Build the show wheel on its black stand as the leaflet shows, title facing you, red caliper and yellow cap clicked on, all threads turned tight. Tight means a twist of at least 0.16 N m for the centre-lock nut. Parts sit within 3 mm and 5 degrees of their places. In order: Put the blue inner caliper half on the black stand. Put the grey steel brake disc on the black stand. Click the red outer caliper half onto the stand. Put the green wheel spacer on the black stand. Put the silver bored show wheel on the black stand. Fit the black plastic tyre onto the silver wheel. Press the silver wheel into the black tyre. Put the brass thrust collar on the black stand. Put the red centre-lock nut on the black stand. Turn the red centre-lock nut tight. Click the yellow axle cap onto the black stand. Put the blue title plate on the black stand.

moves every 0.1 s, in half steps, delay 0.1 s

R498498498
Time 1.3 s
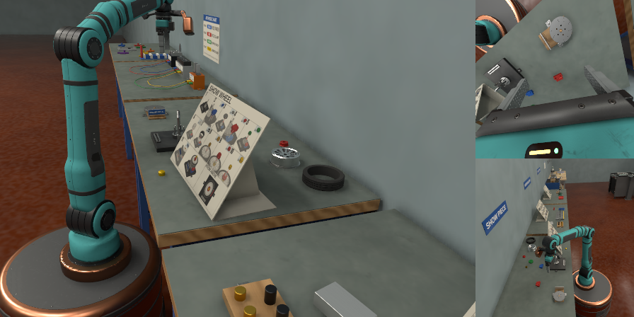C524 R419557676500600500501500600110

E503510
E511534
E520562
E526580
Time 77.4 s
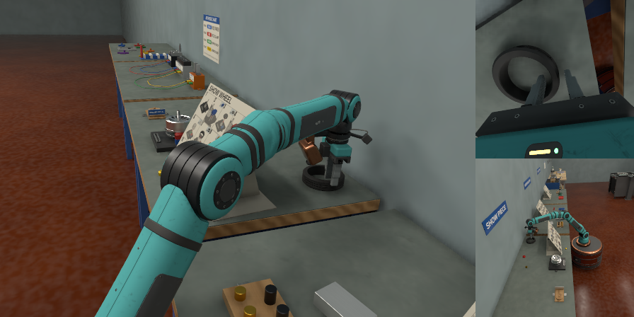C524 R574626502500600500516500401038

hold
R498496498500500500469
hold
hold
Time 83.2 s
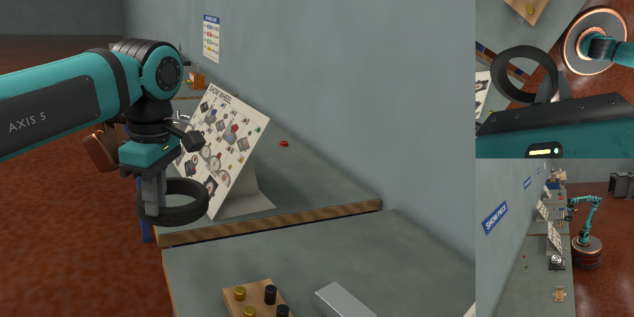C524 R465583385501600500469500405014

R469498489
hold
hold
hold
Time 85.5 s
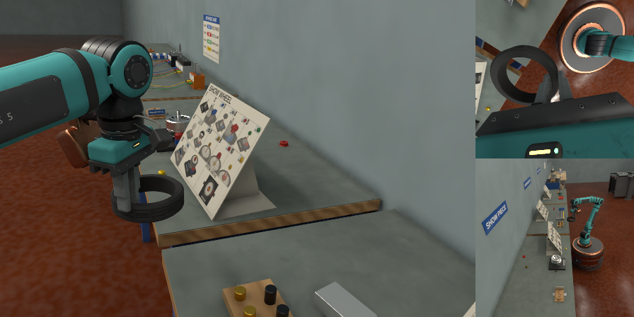C524 R454583390500600500465500406014

B490538483
B489541481
B488545479
B487548477
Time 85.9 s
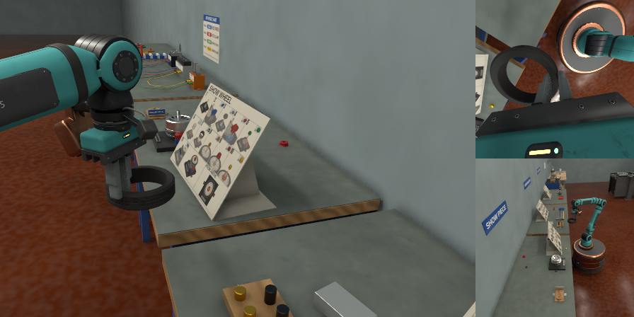C524 R448583400500600500460500408014

B486552476
B485555475
B484558473
B484561471
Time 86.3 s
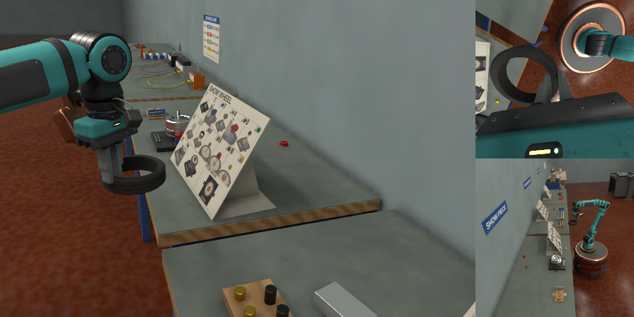C524 R438583417500600500453500412014

B484563470
B483566470
B482568469
B482570467
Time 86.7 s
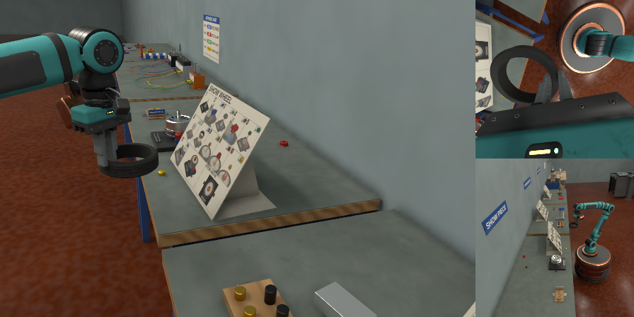C524 R430583437500600500445500416014

B482572466
B481573466
B480574466
B480575465
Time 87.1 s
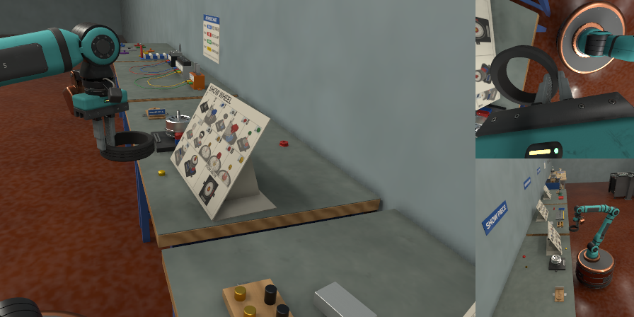C524 R423583456500600500438500421014

B481577465
B481577464
B480577464
B480577464
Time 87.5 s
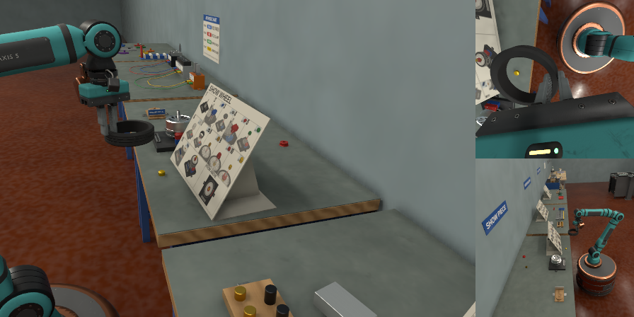C524 R417584484500600500430500429014

B480577465
B481576465
B481575465
B481574465
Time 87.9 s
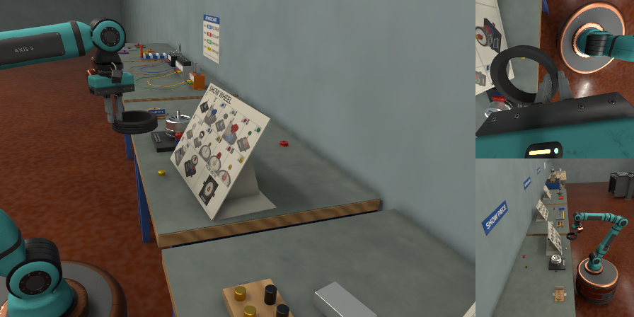C524 R414583508500600500423500436014

B481573466
B481572467
B482570468
B483567469
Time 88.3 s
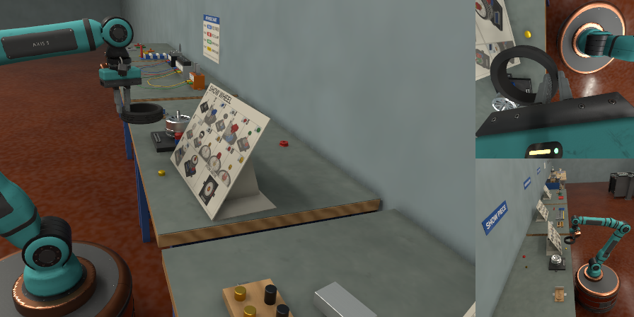C524 R414583532500600500417500444014

B483565469
B483563470
B484561472
B485557474
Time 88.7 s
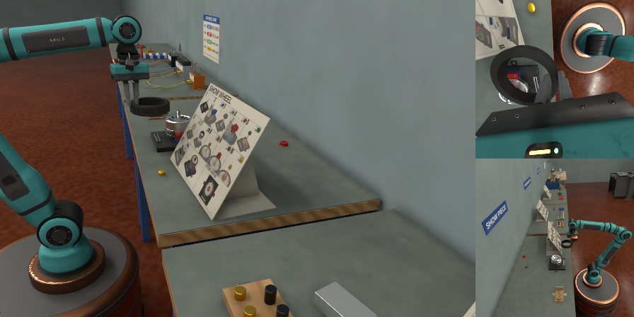C524 R415583550500600500413500451014

B486554475
B486551476
B487548477
B488544479
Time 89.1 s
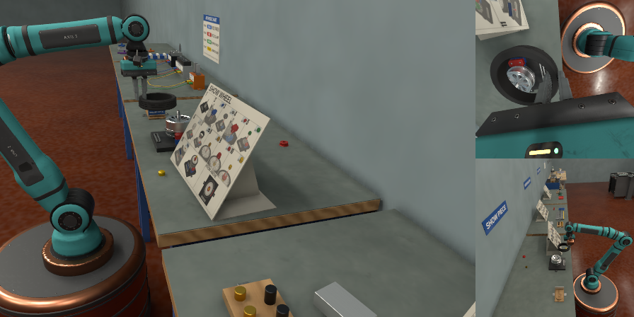C524 R418584567500600500410500457014

B489541481
B490537483
B491533485
B492528487
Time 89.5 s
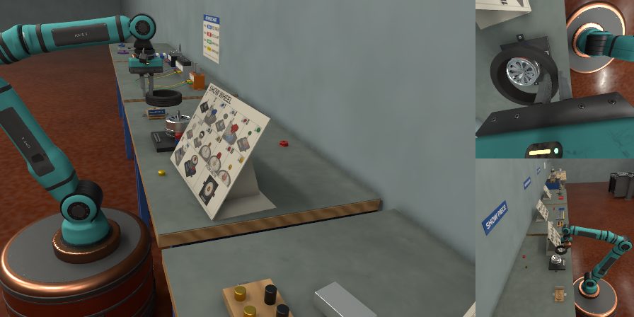C524 R421584580500600500408500462014

B493524489
B494520490
B496516492
B497512495
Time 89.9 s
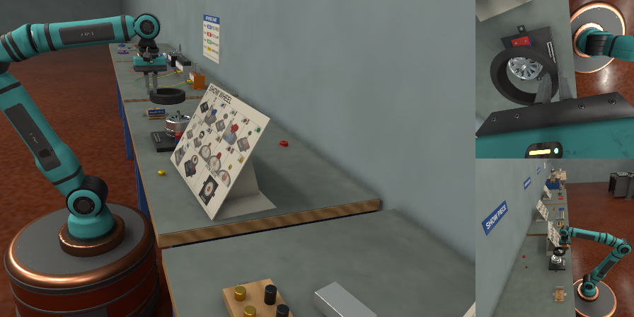C524 R423584587500600500406500465014

B498508497
hold
hold
hold
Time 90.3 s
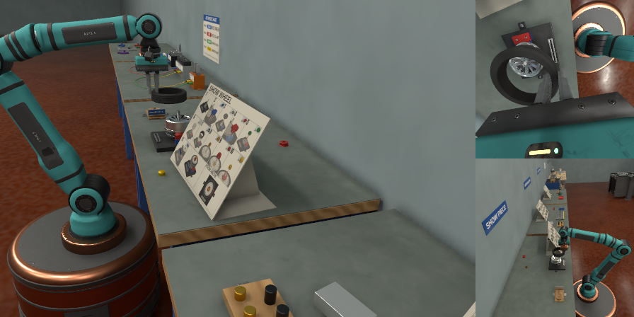C524 R423583589500600500406500466014

hold
hold
R525516503
R546536502501502498500
R554560503
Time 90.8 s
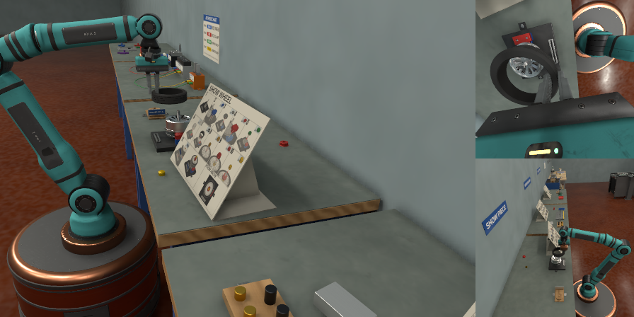C524 R425585589500600500406500466014

R542572502500502500500
R523572502
R508564501
R502544501
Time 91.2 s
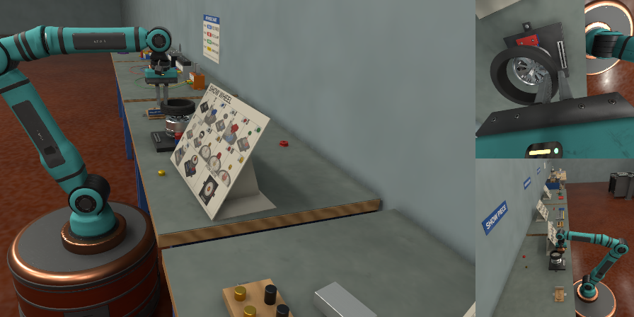C524 R431596589500600500406499467014

hold
hold
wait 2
R500504500
R500510500
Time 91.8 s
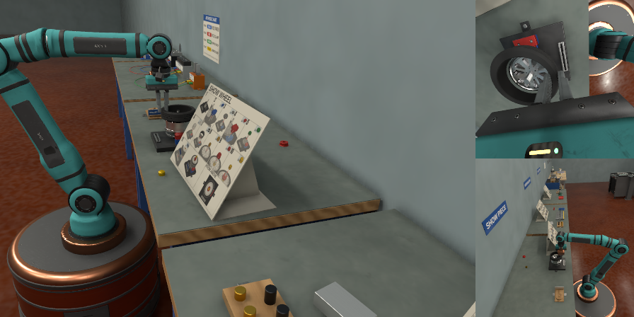C524 R432600589500600500406500467014

R500522500
R499530502
R497536501
R499536502501500498500
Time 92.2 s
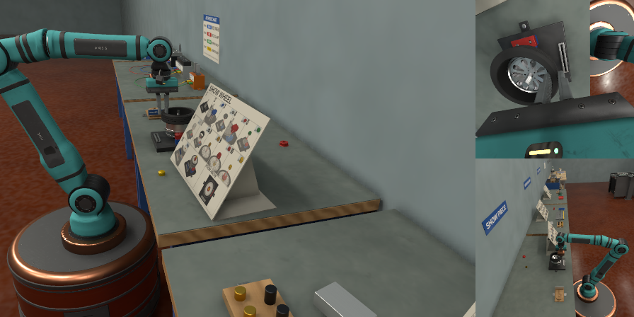C524 R432603589500600500406500467014

R497528501
hold
hold
hold
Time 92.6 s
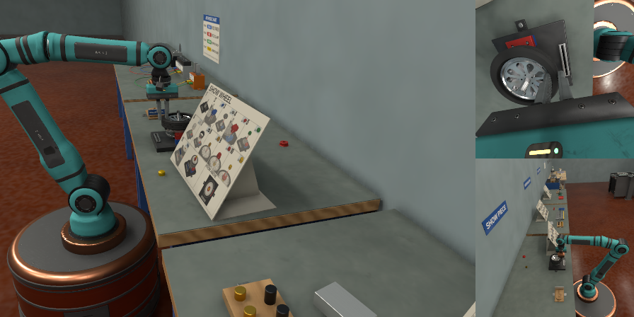C524 R432609589500600500406500467014

R500498500500500500509
R500500500500500500511
hold
R499494502
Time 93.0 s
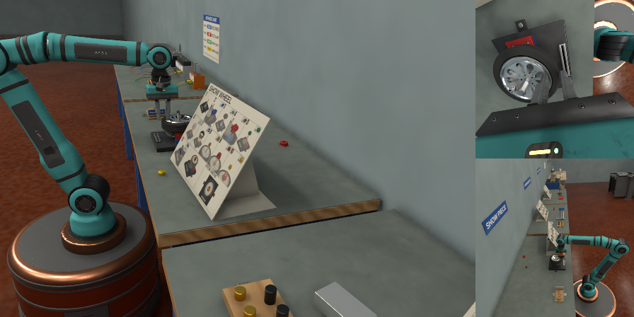C524 R432609589500600500406500467025

R501466503
R511434506500500500522
R536414519
R565414532
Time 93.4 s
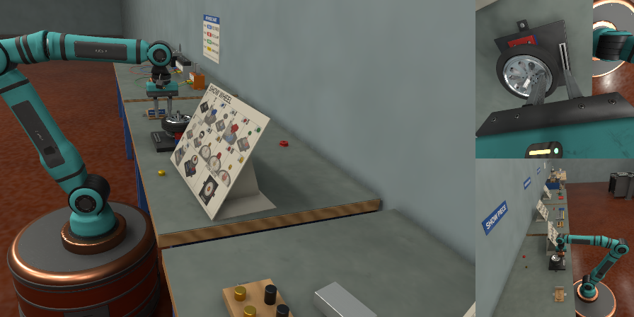C524 R432605589500600500406500467046

R594434546500502500500
R612458555
R623482560
R626500563500502500500
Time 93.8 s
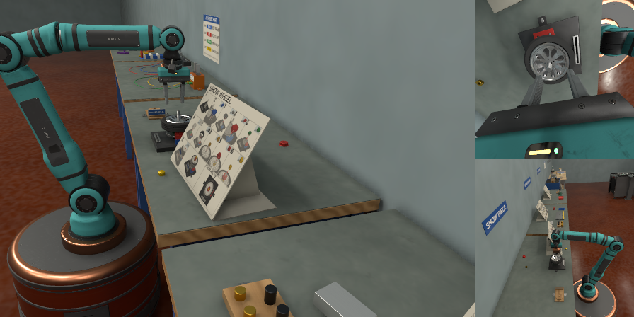C524 R447593596500600500405500467047

R627512563
R624522564
R622530563
R621534562
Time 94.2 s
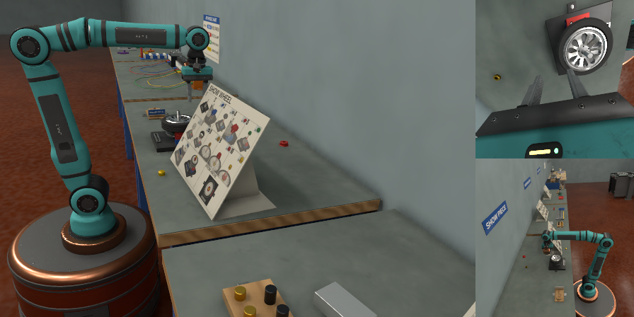C524 R465594605500600500405500468047

R619540559501502498500
R620544557
R618548556
R616552557
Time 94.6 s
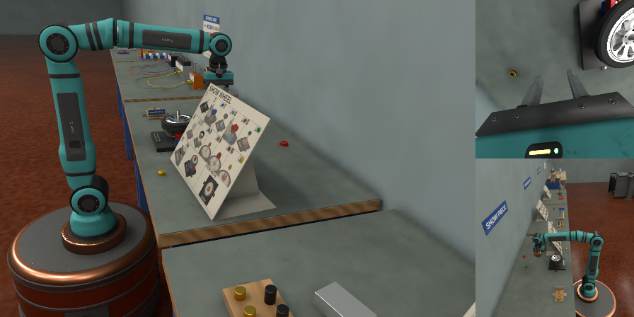C524 R485600614500600500405500469047

R612558556
R609562554
R605570551501502498500
R598576549
